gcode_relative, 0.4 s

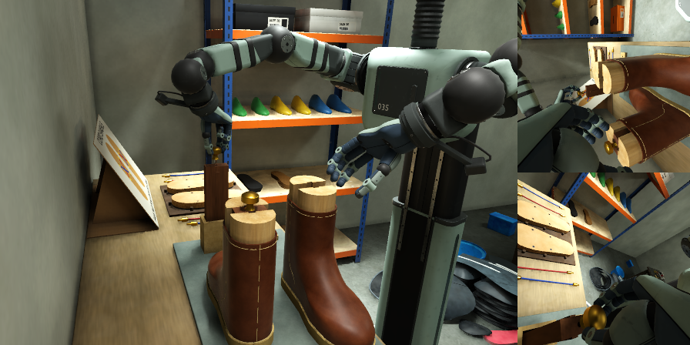R 543 -190 1076, -1 1 -100, -92 -39 0, 23, tips 12 22 104, 20 58 105, 5 57 105, -9 36 47. L 545 231 1123, 65 -18 -74, 33 94 6, 51, tips 13 -8 104, 18 -71 105, 3 -71 106, -10 -72 102. Base. Camera 987 601 1325, -56 -77 -32, -82 58 3

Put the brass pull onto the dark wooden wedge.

T1 G91 G1 X-0.9 Y1.3 Z-2.6 A0.0 B0.0 C0.0 S7.6
T1 M100 (thumb) 1.1 3.9 -1.0
T1 M100 (index) -0.1 -1.2 -0.5
T1 M100 (middle) -0.1 -1.8 -1.4
T2 G91 G1 X0.0 Y0.0 Z0.0 A0.0 B0.0 C0.0 S50.8
